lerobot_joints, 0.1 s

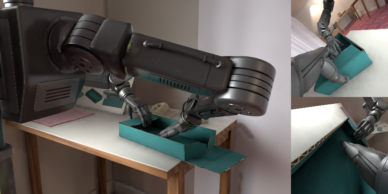R joints 48 71 -76 112 -86 37 130, 420 -224 726, 11 2 -99, 26 97 5, 25, tips 46 87 62, 23 121 81, 4 129 85, -15 122 82, -33 103 71. L joints 70 26 -89 86 116 -48 -62, 461 -49 778, -5 -22 -97, 22 95 -23, 60, tips 13 -5 105, 18 -80 105, 3 -76 105, -10 -78 102, -22 -78 91. Torso joints 620. Base. Camera -332 -597 1082, 82 53 -20, 54 -84 -1
{"right_j1.pos": 48.1, "right_j2.pos": 70.8, "right_j3.pos": -75.5, "right_j4.pos": 112.0, "right_j5.pos": -86.1, "right_j6.pos": 37.5, "right_j7.pos": 130.0, "right_grip.pos": 31, "right_thumb_x.pos": 46.5, "right_thumb_y.pos": 87.2, "right_thumb_z.pos": 62.3, "right_index_x.pos": 22.5, "right_index_y.pos": 120.9, "right_index_z.pos": 81.2, "right_middle_x.pos": 3.8, "right_middle_y.pos": 129.2, "right_middle_z.pos": 85.4, "right_ring_x.pos": -14.8, "right_ring_y.pos": 122.0, "right_ring_z.pos": 81.9, "right_little_x.pos": -33.2, "right_little_y.pos": 103.4, "right_little_z.pos": 71.2, "left_j1.pos": 70.3, "left_j2.pos": 25.8, "left_j3.pos": -89.5, "left_j4.pos": 85.9, "left_j5.pos": 116.1, "left_j6.pos": -48.1, "left_j7.pos": -62.2, "left_grip.pos": 74, "left_thumb_x.pos": 12.8, "left_thumb_y.pos": -5.3, "left_thumb_z.pos": 104.6, "left_index_x.pos": 18.1, "left_index_y.pos": -79.7, "left_index_z.pos": 104.6, "left_middle_x.pos": 3.3, "left_middle_y.pos": -75.9, "left_middle_z.pos": 105.1, "left_ring_x.pos": -10.4, "left_ring_y.pos": -78.5, "left_ring_z.pos": 102.0, "left_little_x.pos": -22.3, "left_little_y.pos": -78.0, "left_little_z.pos": 90.6, "t1.pos": 620.1, "forward.pos": 0.0, "left.pos": 0.0, "turn_left.pos": 0.0}

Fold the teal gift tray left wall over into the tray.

{"right_j1.pos": 48.9, "right_j2.pos": 69.7, "right_j3.pos": -76.4, "right_j4.pos": 111.4, "right_j5.pos": -89.5, "right_j6.pos": 39.7, "right_j7.pos": 133.0, "right_grip.pos": 12, "right_thumb_x.pos": 46.5, "right_thumb_y.pos": 87.1, "right_thumb_z.pos": 62.4, "right_index_x.pos": 22.5, "right_index_y.pos": 118.7, "right_index_z.pos": 83.6, "right_middle_x.pos": 5.8, "right_middle_y.pos": 106.0, "right_middle_z.pos": 104.1, "right_ring_x.pos": -14.8, "right_ring_y.pos": 122.3, "right_ring_z.pos": 82.2, "right_little_x.pos": -33.2, "right_little_y.pos": 103.4, "right_little_z.pos": 71.3, "left_j1.pos": 67.7, "left_j2.pos": 26.6, "left_j3.pos": -86.6, "left_j4.pos": 84.9, "left_j5.pos": 119.1, "left_j6.pos": -48.7, "left_j7.pos": -66.5, "left_grip.pos": 81, "left_thumb_x.pos": 12.8, "left_thumb_y.pos": -2.9, "left_thumb_z.pos": 104.6, "left_index_x.pos": 18.1, "left_index_y.pos": -80.6, "left_index_z.pos": 104.5, "left_middle_x.pos": 3.3, "left_middle_y.pos": -78.8, "left_middle_z.pos": 105.1, "left_ring_x.pos": -10.4, "left_ring_y.pos": -80.8, "left_ring_z.pos": 102.0, "left_little_x.pos": -23.1, "left_little_y.pos": -80.1, "left_little_z.pos": 89.9, "t1.pos": 619.5, "forward.pos": -0.2, "left.pos": 0.1, "turn_left.pos": 0.0}
